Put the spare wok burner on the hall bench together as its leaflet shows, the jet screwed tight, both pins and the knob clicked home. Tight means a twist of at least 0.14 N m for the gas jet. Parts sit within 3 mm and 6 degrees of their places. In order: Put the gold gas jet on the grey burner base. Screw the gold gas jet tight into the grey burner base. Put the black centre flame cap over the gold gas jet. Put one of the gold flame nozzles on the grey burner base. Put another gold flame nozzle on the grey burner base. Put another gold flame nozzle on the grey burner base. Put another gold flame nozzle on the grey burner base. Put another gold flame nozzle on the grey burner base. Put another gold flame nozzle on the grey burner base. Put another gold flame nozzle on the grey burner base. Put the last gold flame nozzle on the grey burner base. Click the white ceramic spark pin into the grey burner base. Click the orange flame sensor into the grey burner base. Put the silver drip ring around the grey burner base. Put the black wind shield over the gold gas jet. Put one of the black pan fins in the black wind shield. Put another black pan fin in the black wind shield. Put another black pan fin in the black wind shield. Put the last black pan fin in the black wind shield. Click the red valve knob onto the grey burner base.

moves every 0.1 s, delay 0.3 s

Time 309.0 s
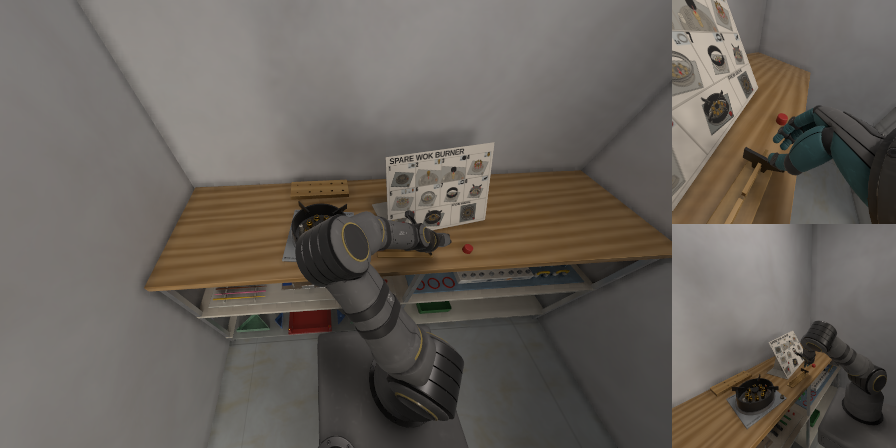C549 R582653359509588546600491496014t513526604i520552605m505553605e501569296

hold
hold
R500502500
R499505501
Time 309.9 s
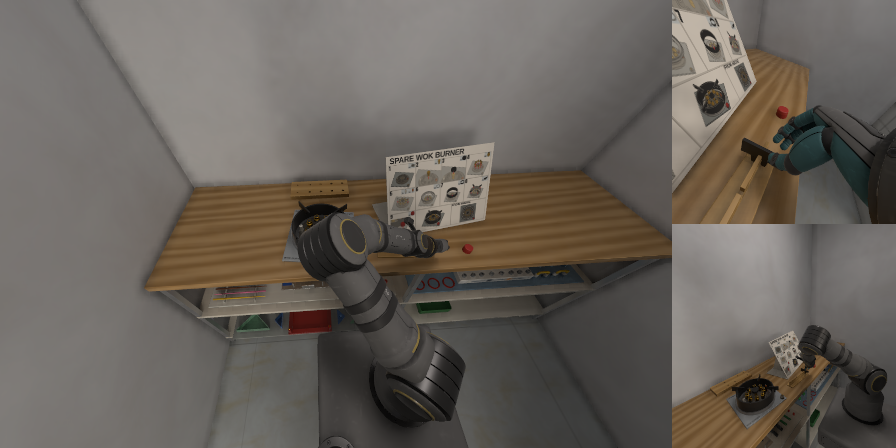C549 R583659359510588546599491495014t513526604i520552605m505553605e501573300

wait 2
Rt500502501i500497500m500497500
Rt500504501i500495500m500495500
Rt500504500i500495500m500495500
Rt500506500i500494500m500495500
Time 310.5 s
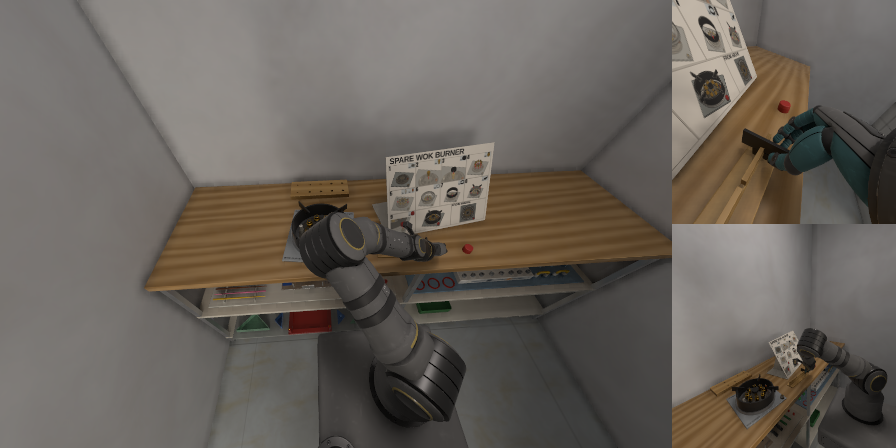C549 R583663359510588546599491494014t513526604i520552605m505553605e501576303

Rt500506500i500494500m500495500
Rt500505500i500495500m500495500
Rt501505498i499497498m500498498
Rt502514494i497494497m500495496
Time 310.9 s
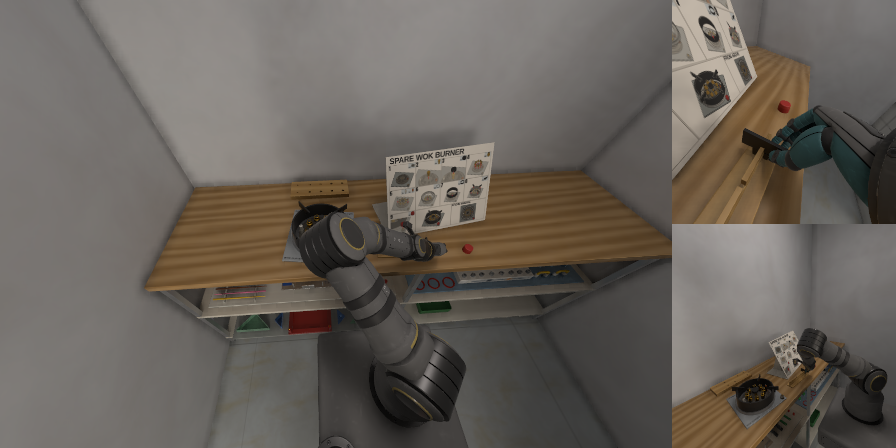C549 R583663359510588546599491495005t513530605i520547606m505547606e501576303

Rt503521490i497491495m499491494
Rt503522490i497490495
R500497500i497488495m499490495
R500483501t502520491
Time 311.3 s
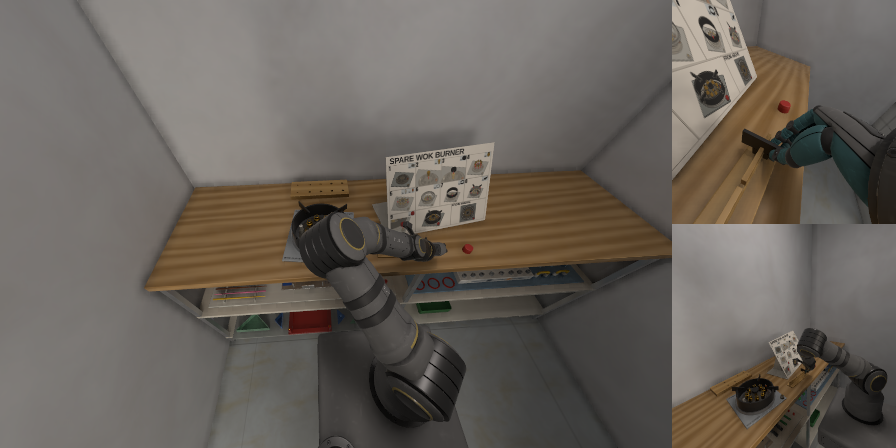C549 R583663359510588546599491495001t513532605i520545606m505546605e501576303

R499465501500499500500
R492448504500493500500
R481441508500486500500
R465449514500477500500
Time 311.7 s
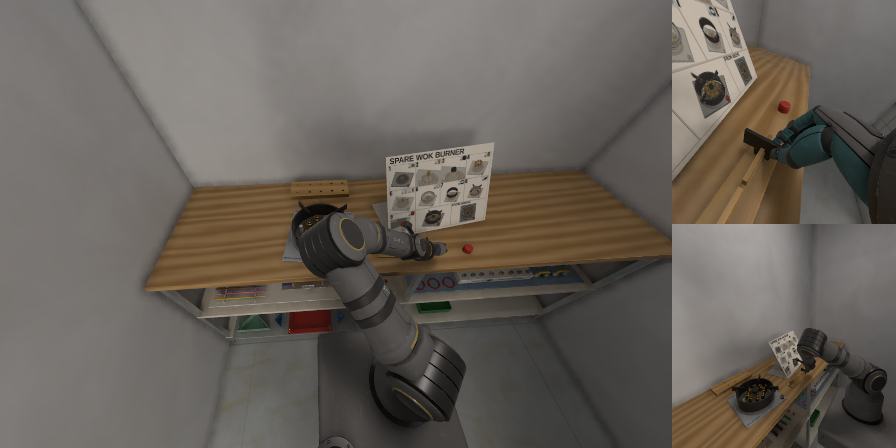C549 R583662359510588546599491495000t513533604i519546606m504545605e501575302

R450462519500470500500
R439478524500464500500
R433489527500460500500
R432496526500457500500
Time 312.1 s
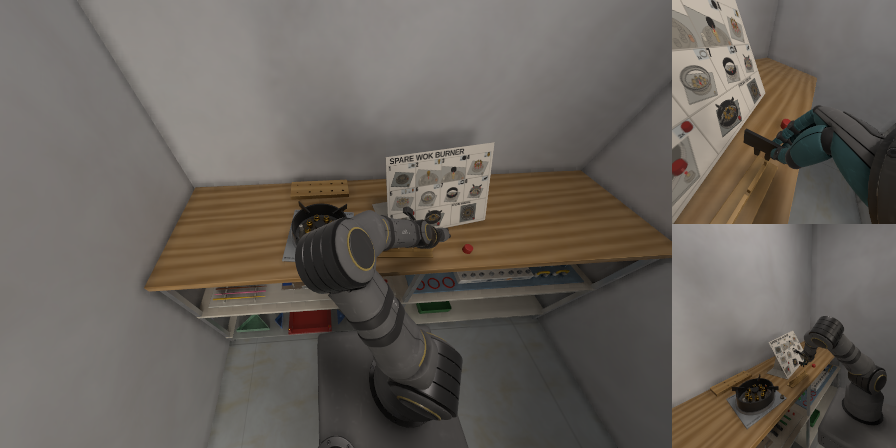C549 R578645361504588547599491507000t512533604i519545606m504545605e503564289

R432499525500456501500
R434500521500455501500
R435499519501455501500e556485505
R435497516501455501500e546492509
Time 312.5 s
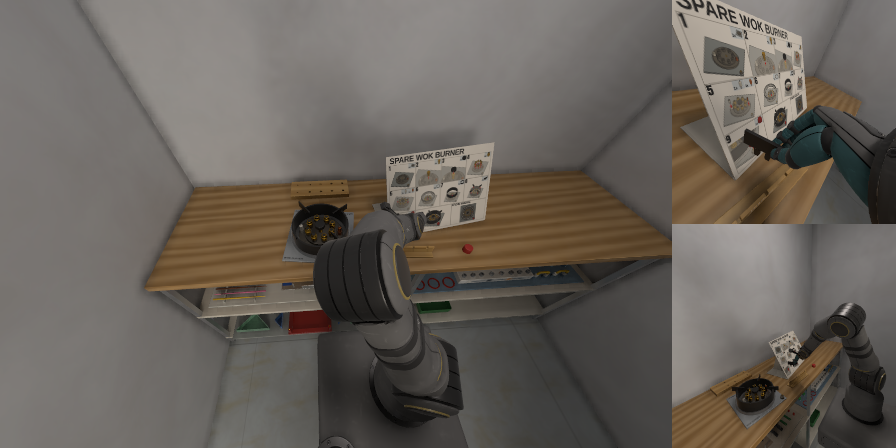C549 R557639369485588544588491547000t512533604i519545606m504545605e511555279

R434495513502455501500
R432495508501454501500
R430497503500454502500
R428500498499454502500
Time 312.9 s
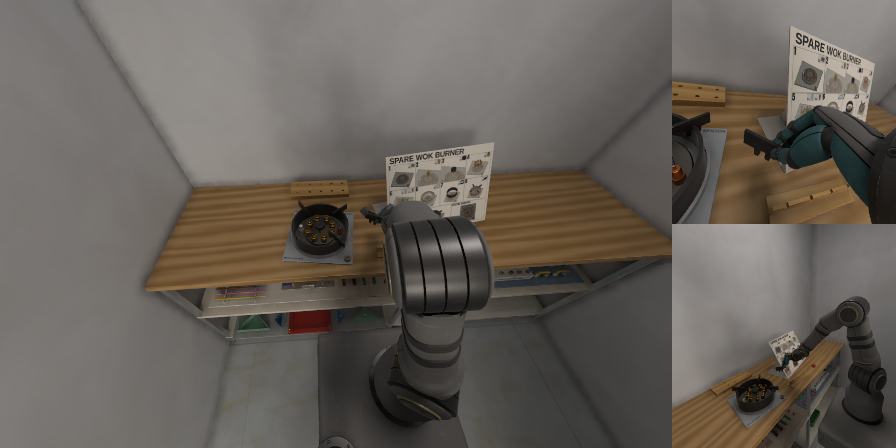C549 R535640375466589532555491583000t512533604i519545606m504545605e528550280

R426502495498454501500
R425502492498456501500
R424502490498458501500
R425505489499462501500
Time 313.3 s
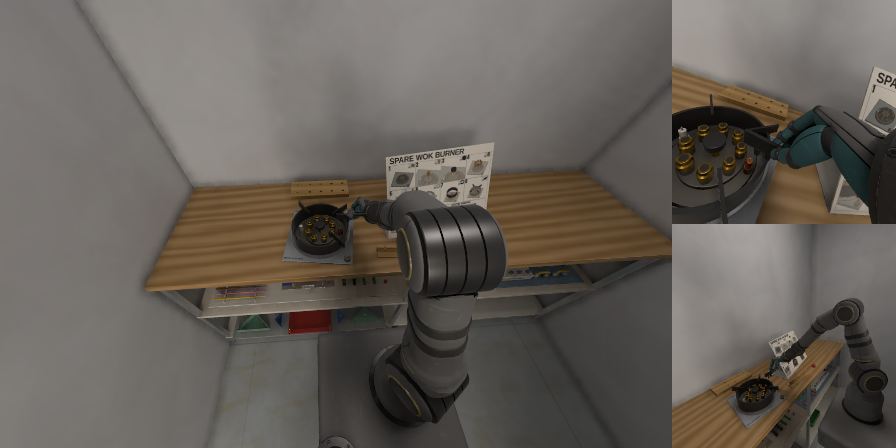C549 R512639376455588513508490599000t512533604i519545606m504545605e531551285

R428510489499466501500
R444518491499473501500
R463525494499481501500
R482522497500489501500t501520491m500491496
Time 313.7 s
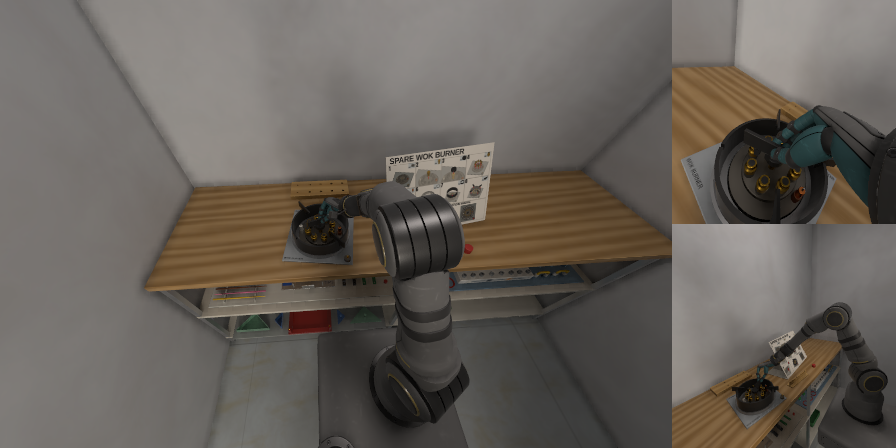C549 R488639373454588489462491592000t512533604i519545606m504545605e525555292

hold
hold
hold
R501500500
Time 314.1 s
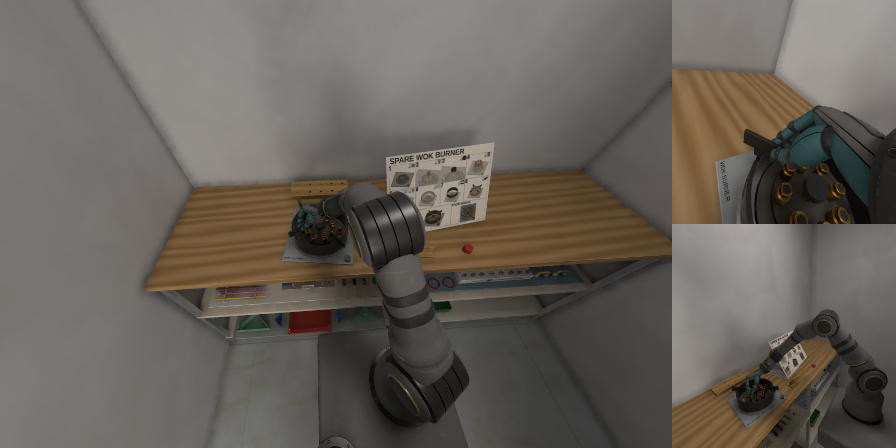C549 R473646370458588478440492579000t512533604i519545606m504545605e519561299

hold
R501500500499500501500
R500500500498500501500
R500500499497500502500
R500501499
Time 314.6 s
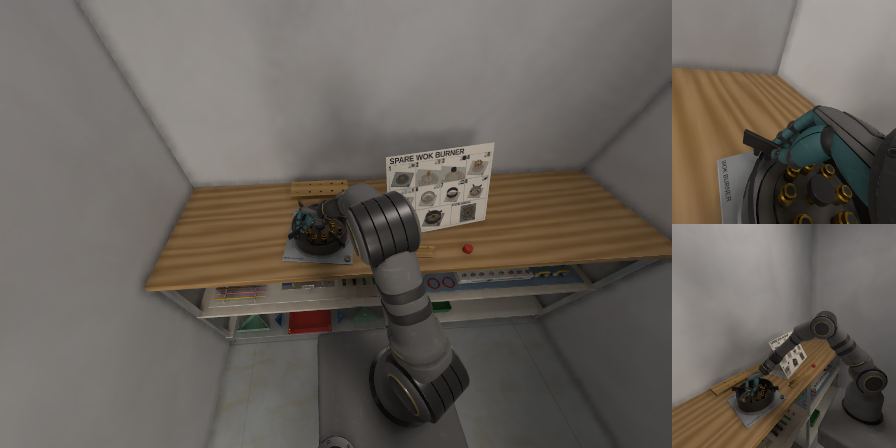C549 R472647370458588477439491578000t511533604i519545606m504546605e518562300

R501504500499500501500
R501508500
R501511500
R501513500
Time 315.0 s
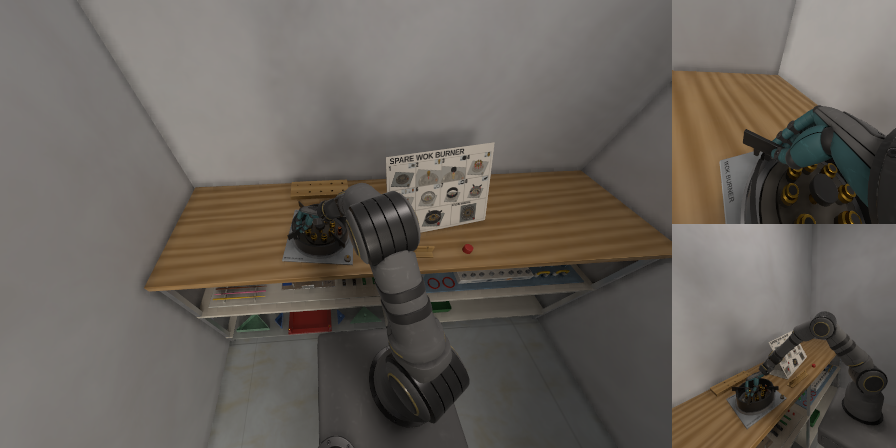C549 R472647369457587475439492579000t511533604i519545606m504546605e518562301

R501511500
R501508500
hold
hold
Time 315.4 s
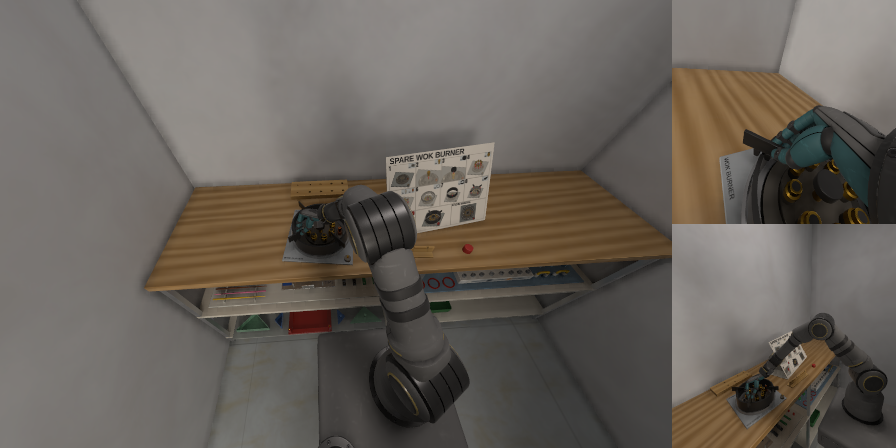C549 R472651369457587475439492579000t511533604i519545606m504546605e518564302

hold
R500502500
R500505500e495503501
hold
R501503500
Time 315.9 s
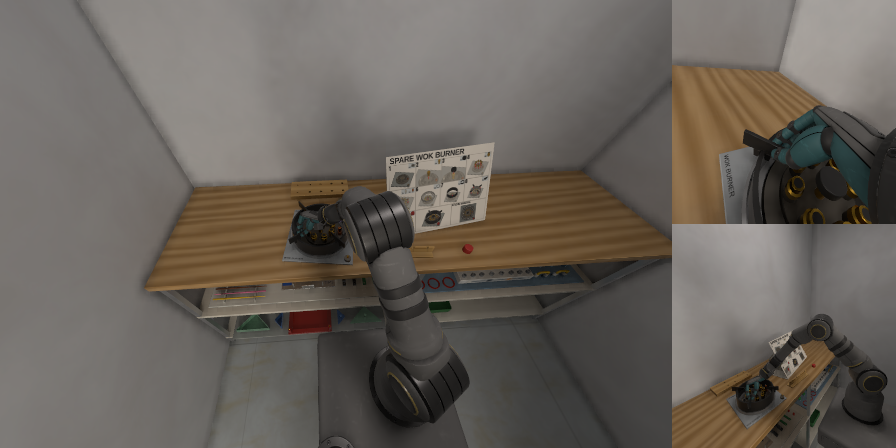C549 R472653369457587475439492579000t511533604i519545606m504546605e518565303

hold
hold
hold
Rt501510497i499494498m500495498
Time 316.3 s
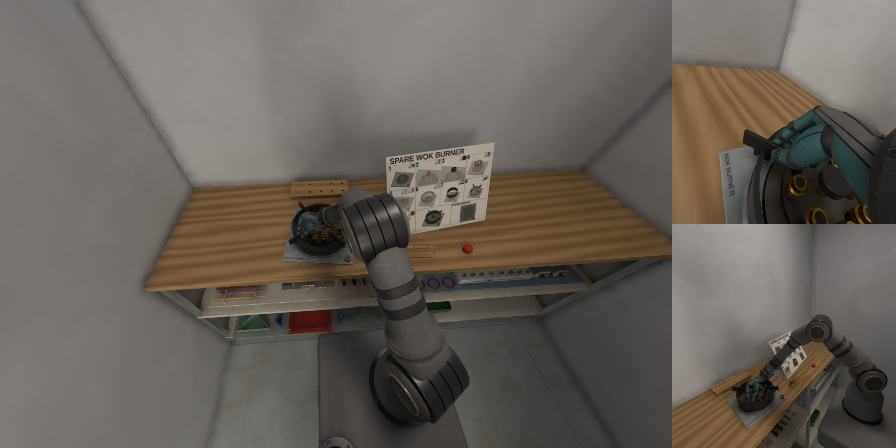C549 R472654369457587475439492579000t511533604i519545606m504546605e516566304

Rt500499500i500499500m500499500
Ri500501500m500501500
Rt500499500i500502500m500502500
Rt500499500i500502500m500503500
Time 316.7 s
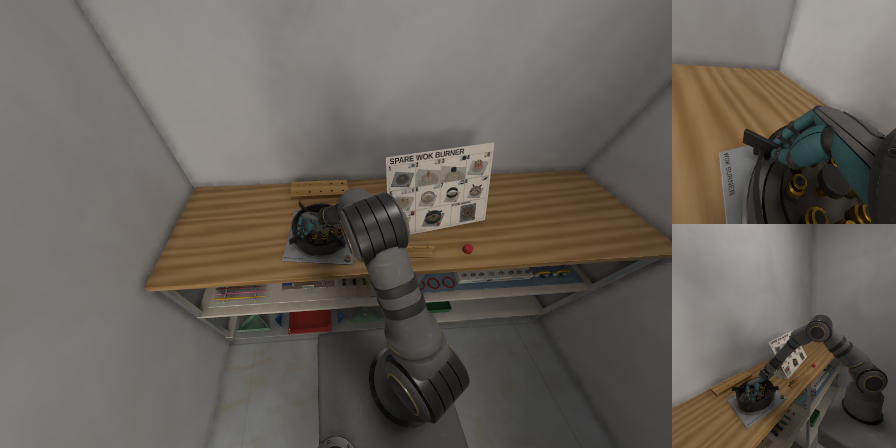C549 R472654369457587475439492579000t511533604i519545606m504546605e516566304

Rt500498500i499503500m500503500
Rt501495500i500506500m500505500
Rt501496500m501504500
Ri501503500
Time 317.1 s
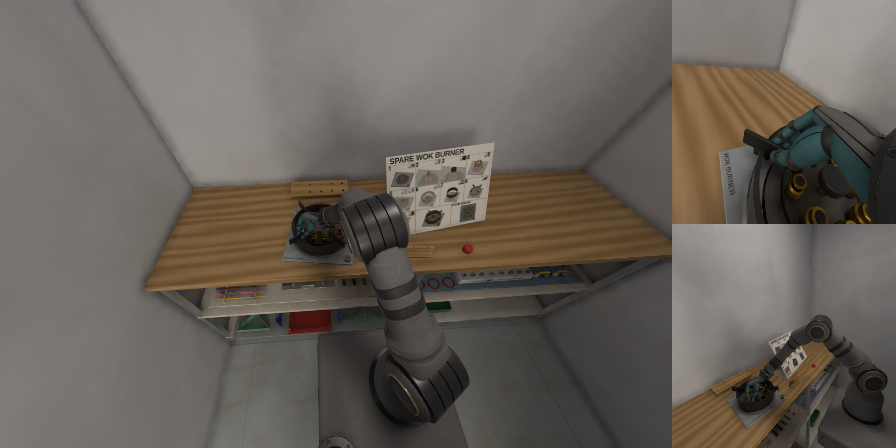C549 R472654369457587475439492579005t511531605i519547606m504548606e516566304

hold
R501490501
R501472501
R513463500500500499500
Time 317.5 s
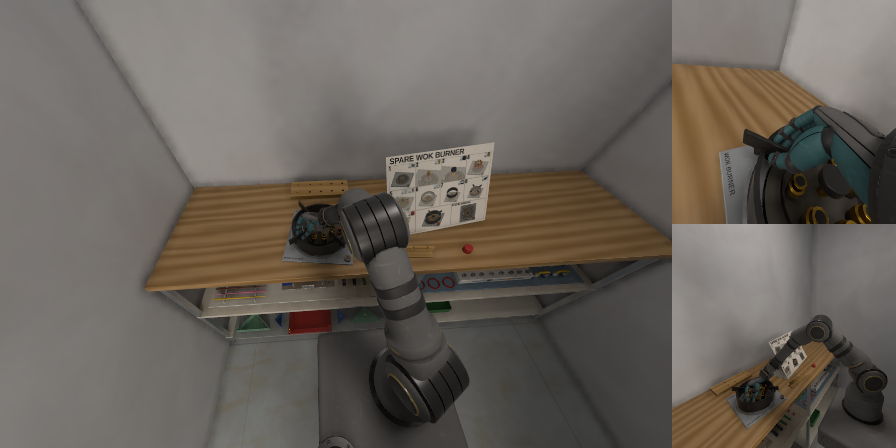C549 R472654369457587475439492579014t512527605i519553606m505553606e516566304

R535467499501500498500
R558479498502500497500
R573489498502500496500
R579495498502499495500
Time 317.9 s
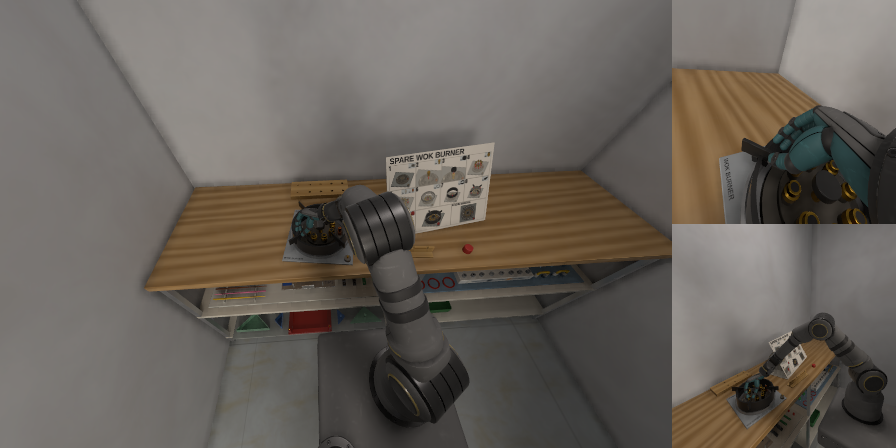C549 R473648370457587475439492579014t512526604i519553606m505553606e518563301

R580498498503499495500
R581499498503499494500
R581499498503499493500
R581499497503499493500
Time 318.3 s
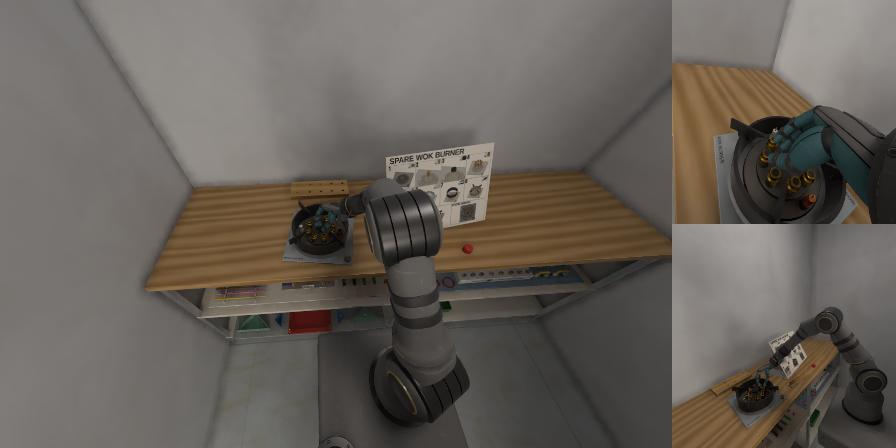C549 R493643369460589478439492579014t512526604i519553606m505553606e525558298

R580499497504499492500
R580500497504499492500
R580500498504499492500
R580500498504499492500
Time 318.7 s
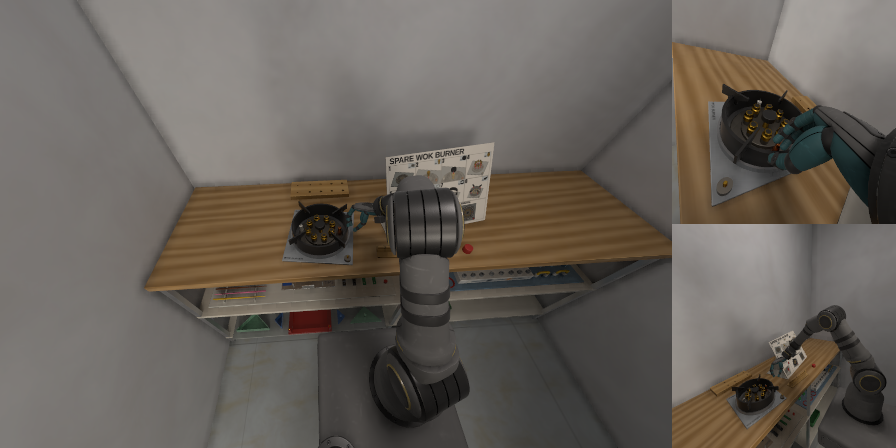C549 R519643369467592481437494578014t512526604i519553606m505553606e531557299

R580500498504499492500
R580499497505499492500
R580499497505500492500
R580500497505500492500
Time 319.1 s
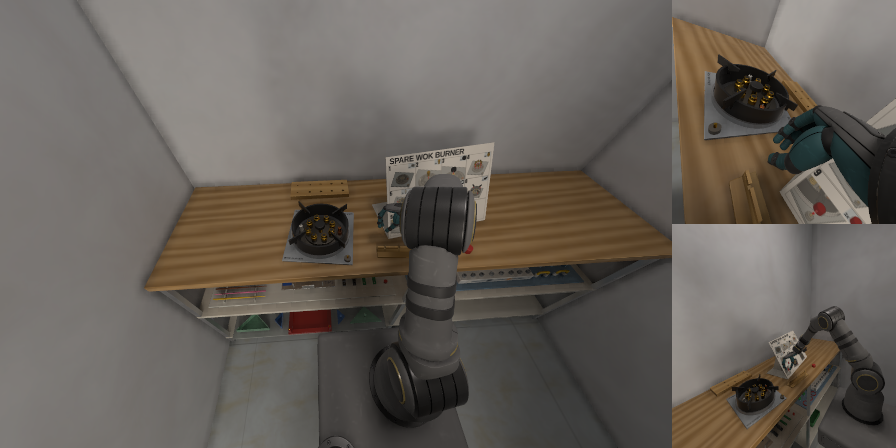C549 R545643368475596485436495577014t512526604i519553606m505553606e538559302

R580500497504500492500
R580501497504499492500
R580503497504499492500
R579508497504499493500
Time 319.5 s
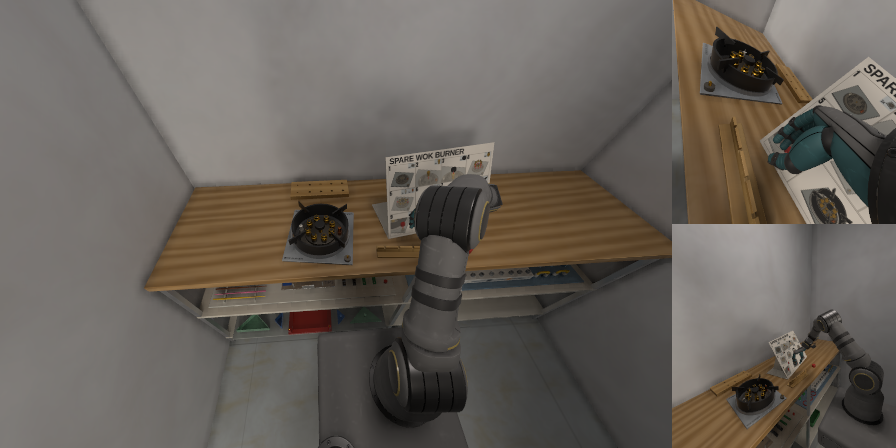C549 R571643367484598490435497576014t512526604i519553606m505553606e546564307

R578514497504500494500
R571526498504500494500
R561540498504500495500
R544549499503500495500
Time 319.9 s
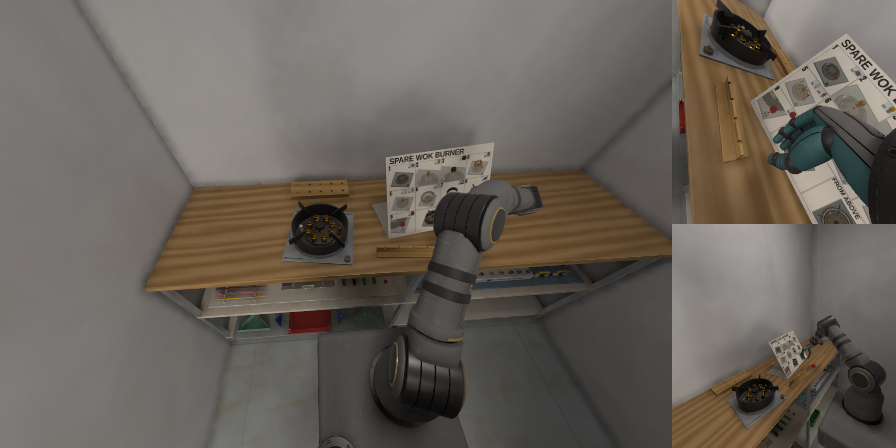C549 R598643367492600495434499575014t512526604i519553606m505553606e558572312

R525549499503500496500
R511539500
hold
R500510500
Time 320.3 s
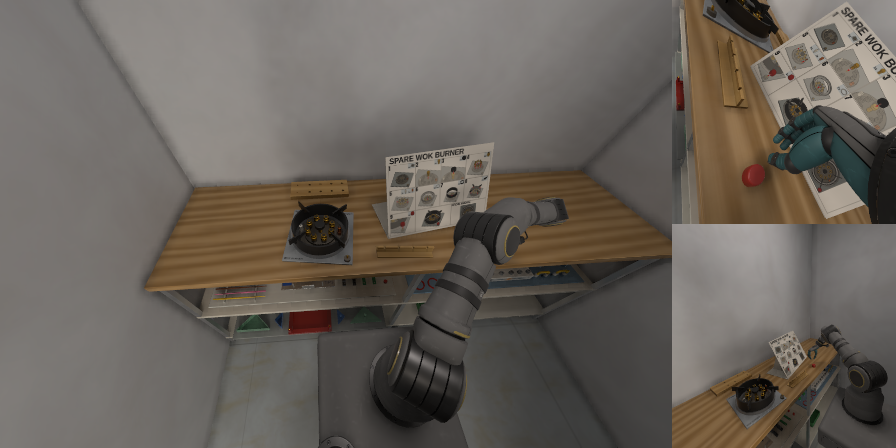C549 R619654366497600498434500575014t512526604i519553606m505553606e573586314

hold
hold
hold
hold
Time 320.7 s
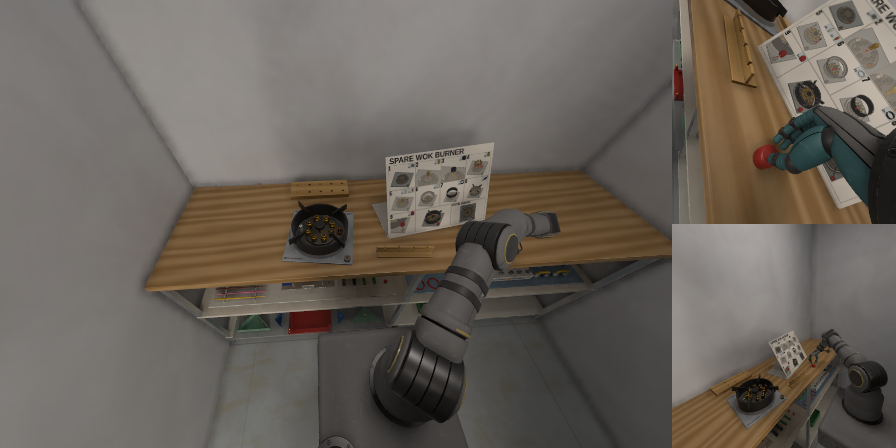C549 R622664366500600500434500575014t512526604i519553606m505553606e576592315

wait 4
Rt501495500i501504499m500504499
Rt501490500i501510499m500510499
Rt500487500i500513500m500513500
Rt500490500i500510500
hold
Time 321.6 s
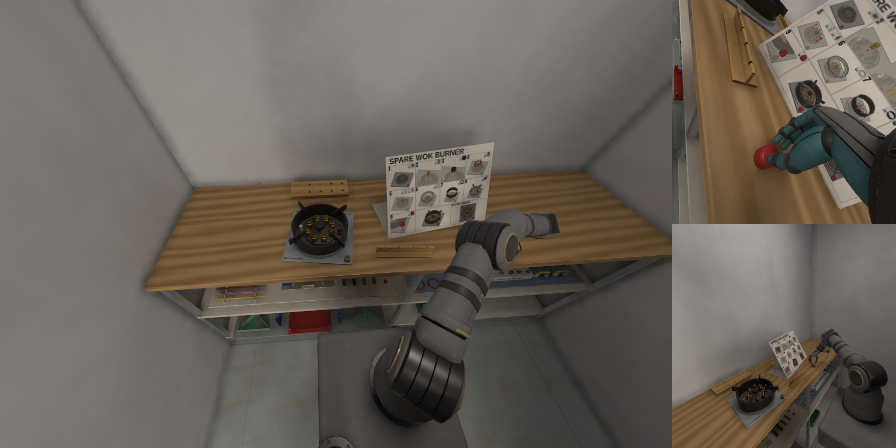C549 R621664366500600500434500575016t512525605i520553606m505554605e576592315

hold
hold
hold
R500501500
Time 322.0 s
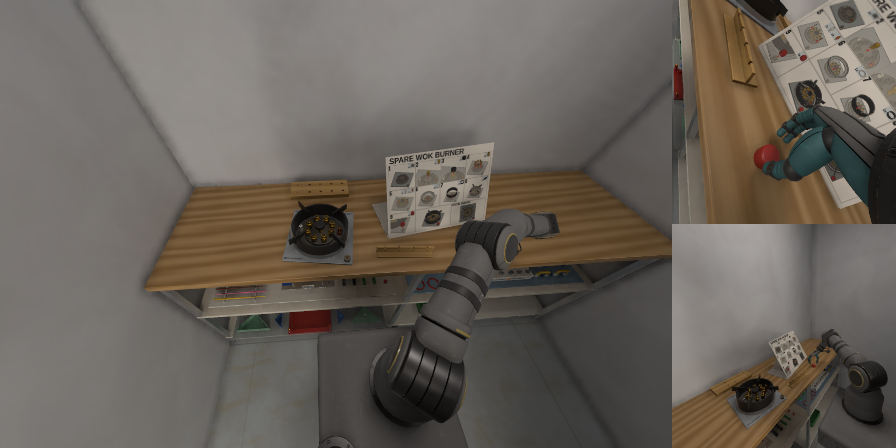C549 R621664366500600500434500575041t513513605i520566605m505566605e576592315

R502502500
R503508500
R502515500
R501517500
R500512501
hold
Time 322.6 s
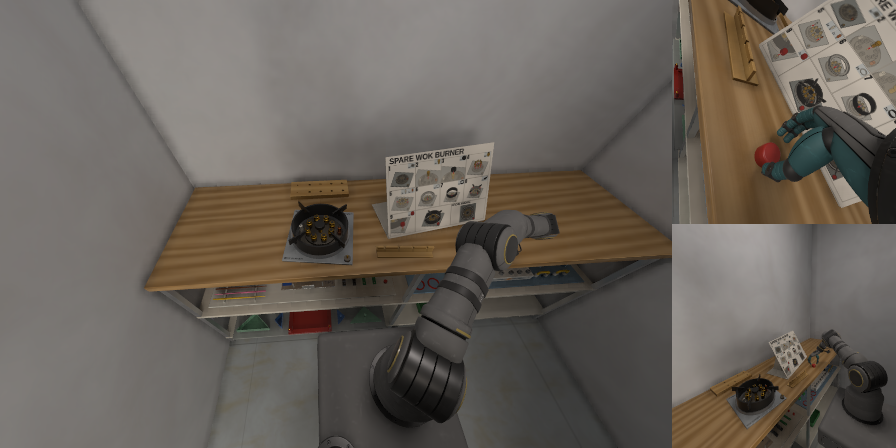C549 R622665366500600500434500575042t513512605i520566605m505566605e576592315

hold
hold
hold
Rt500506500i500495500m500495500
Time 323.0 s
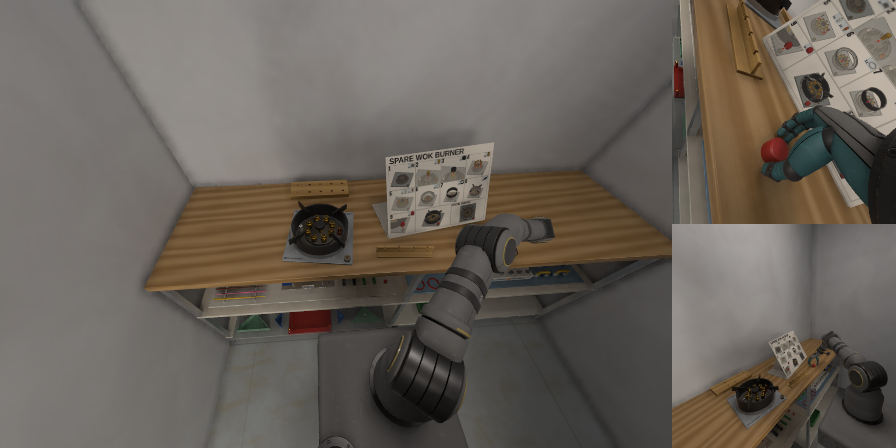C549 R622669366500600500434500575042t513512605i520566605m505566605e577595315

hold
Ri500495500m500495500
Rt500505500i500495500m500495500
Rt500504500i500495500m500495500
Rt500504500i500495500m500495500
Rt500506499i499498500m500497499
